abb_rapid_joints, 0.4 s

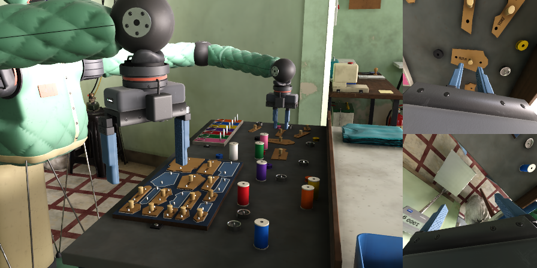R joints 110 60 -103 82 -81 96 -131, 841 -541 1042, 0 0 -100, 45 89 0, 110. L joints 93 61 -96 95 91 -86 -56, 811 450 867, 0 0 -100, 100 0 0, 30. Torso joints 553. Camera 1152 -1035 1250, -40 88 -27, 91 41 -1
T_ROB_R: MoveAbsJ [110.1,59.9,-102.6,82.5,-80.9,95.7,-131.1], vmax, fine, tool0;
T_ROB_R: g_MoveTo 109.6;
T_ROB_L: MoveAbsJ [92.6,60.8,-95.7,94.6,90.8,-86.0,-56.1], vmax, fine, tool0;
T_ROB_L: g_MoveTo 30.5;
Set_torso [553.4];

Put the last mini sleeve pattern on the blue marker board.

T_ROB_L: MoveAbsJ [89.8,60.5,-96.0,94.3,89.2,-83.5,-56.0], vmax, fine, tool0;
